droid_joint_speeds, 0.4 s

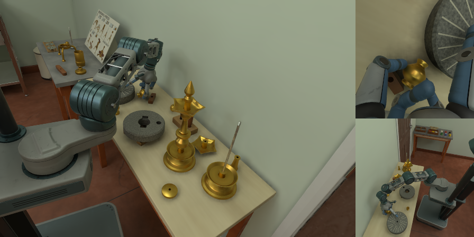R joints -14 -33 66 50 -25 64 -9, 513 469 33, -15 10 -98, 20 98 7, 50, tips 0 -36 158, 126 0 136, 0 33 163, 24 0 98. Torso joints 571. Base. Camera 178 -577 698, 38 70 -61, 90 -42 10

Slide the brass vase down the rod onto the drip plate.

[0.00, 0.00, -0.02, 0.01, -0.01, 0.01, 0.01, 0.79, 0.000, 0.018, -0.008, 0.009, 0.000, -0.006, 0.000, -0.006, 0.001, 0.000, 0.000, 0.000, 0.000, 0.000, 0.000, 0.000]
